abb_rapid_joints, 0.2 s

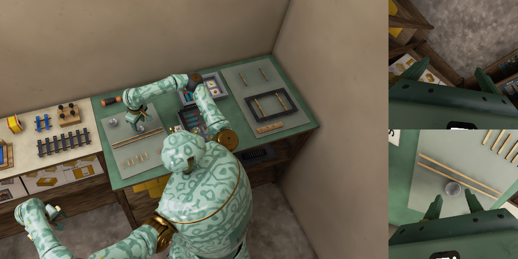R joints 130 33 -91 98 145 -118 99, 569 -134 874, 0 0 -100, -12 99 0, 54. L joints 6 126 11 99 151 -92 42, 525 440 880, -1 -1 -100, -1 100 -1, 110. Torso joints 92. Base. Camera -64 423 2138, 27 -46 -85, -82 -57 5
T_ROB_R: MoveAbsJ [130.0,32.5,-91.0,98.1,145.1,-118.0,98.9], vmax, fine, tool0;
T_ROB_R: g_MoveTo 54.1;
T_ROB_L: MoveAbsJ [6.1,126.3,11.4,99.3,151.4,-91.9,42.2], vmax, fine, tool0;
T_ROB_L: g_MoveTo 110.0;
Set_torso [92.0];
Set_base [0.0,0.0,0.0];

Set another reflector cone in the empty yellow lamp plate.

T_ROB_R: MoveAbsJ [127.3,33.1,-91.1,99.2,141.7,-116.2,98.2], vmax, fine, tool0;
Set_base [-0.1,0.0,0.0];
